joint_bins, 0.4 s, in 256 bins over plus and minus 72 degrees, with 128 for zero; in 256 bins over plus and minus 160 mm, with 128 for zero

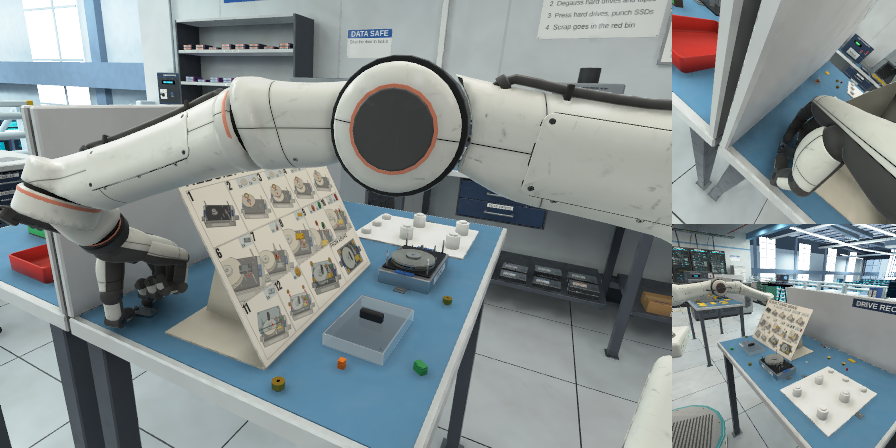R joints -26 75 35 -65 81 78, 843 225 -8, 7 1 -100, 51 -86 3, 12, tips 25 43 155, 25 91 157, 9 62 104, -14 58 92, -30 56 82. Torso joints 590. Base. Camera 182 433 369, 66 -69 -31, -71 -70 4

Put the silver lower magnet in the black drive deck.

128 128 128 128 128 128 11 128 132 128 129 124 128 128 128 128 128 127 129 128 128 129 128 128 128 128
